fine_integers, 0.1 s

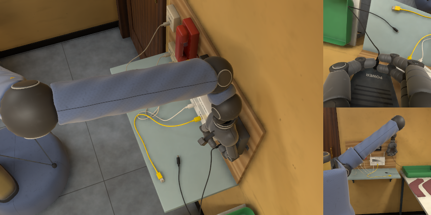R 402 -995 204, 8 -2 -100, 30 95 1, 3, tips 0 -14 159, 15 12 159, -15 10 161. Base. Camera -101 -1177 1238, 41 34 -85, 64 -77 0
40208,-99512,20444,4622,30217,-72,311,0,-1445,15881,1517,1188,15907,-1517,1046,16065,0,0,0

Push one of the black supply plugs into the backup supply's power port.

40453,-99664,20753,4624,30196,-78,0,0,-758,15458,1517,883,15744,-1517,350,15715,-2,0,-1
